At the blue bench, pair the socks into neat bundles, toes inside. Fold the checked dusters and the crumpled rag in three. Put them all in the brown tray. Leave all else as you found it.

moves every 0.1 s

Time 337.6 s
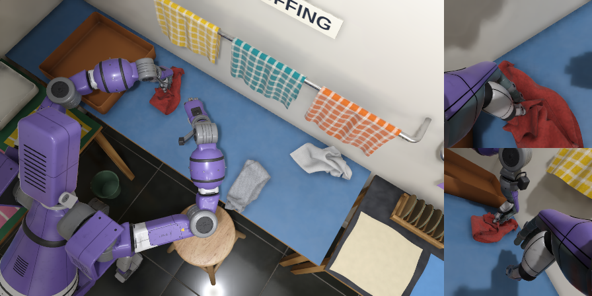C569 R473806398492596526471472592040t515519624i521574625m504575625r488575622e485801299 L444828440490598481456478413000t515460625i522447626m502451625r488453622e366774404

L502500504t500510499i499488499m501486500r499479501
L502500504t500519500i499481499m500479501r499475501
L502499503t500522500i499481498m501480500r501485499
L502499503t500514500i500488499m501489500r501493499
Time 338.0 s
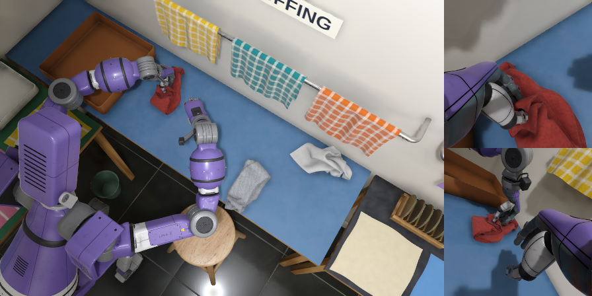C569 R473806398492596526471472592040t515519624i521574625m504575625r488575622e485801299 L445828442490598481456478413029t515475624i521431625m503431625r486428623e368775403

L502500504t500504500i500497500
L502500504m500500501
L502500503
L502500503t500499500
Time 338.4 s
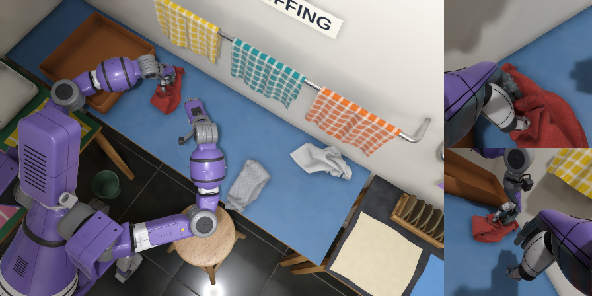C569 R473806398492596526471472592040t515519624i521574625m504575625r488575622e485801299 L446828443490598481456478413037t515479624i521427625m504427625r487427622e369775402

L501500504
L501499504
hold
L501500501
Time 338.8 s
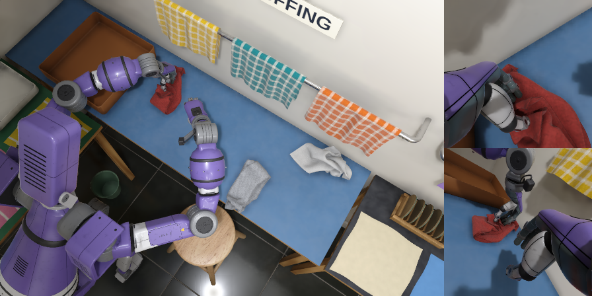C569 R473806398492596526471472592040t515519624i521574625m504575625r488575622e485801299 L446827444490598481456478413037t515479624i521428625m504428626r487427622e371776401

hold
hold
L501493500501500499500t500501500i500499500m500498500r500498500
L501486501503501499500t500504500i500496500m500496500r500496500
